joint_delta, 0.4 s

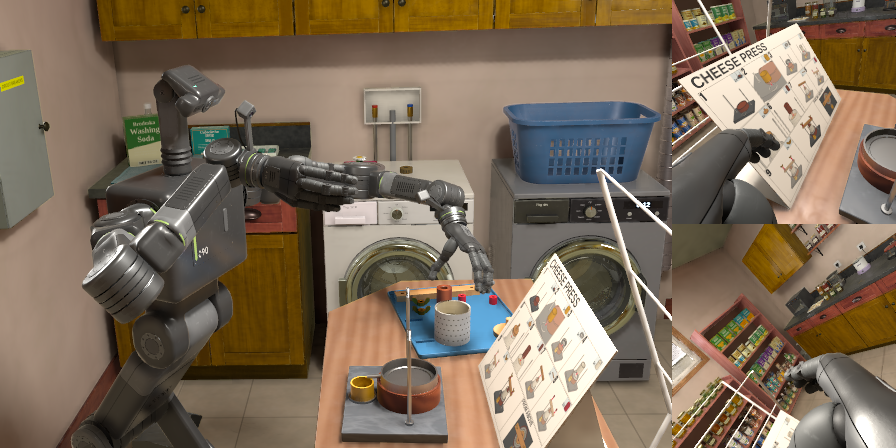R joints 98 50 -59 131 -145 93 -30, 475 -160 525, 80 57 -16, 59 -81 4, 96, tips 15 -12 123, 21 106 124, 4 106 125, -13 107 122, -28 104 102. L joints 75 56 -72 85 105 -49 6, 556 226 184, -10 -47 -88, -93 36 -9, 96, tips 15 21 118, 21 -114 119, 4 -115 121, -12 -115 117, -28 -110 98. Torso joints 347. Base. Camera 1035 -1310 874, -42 85 -32, 90 44 -3

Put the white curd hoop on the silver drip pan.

R500500499499499499500500 L441623501573479586642500t500500500i500500500m500500500r500500500l500498498
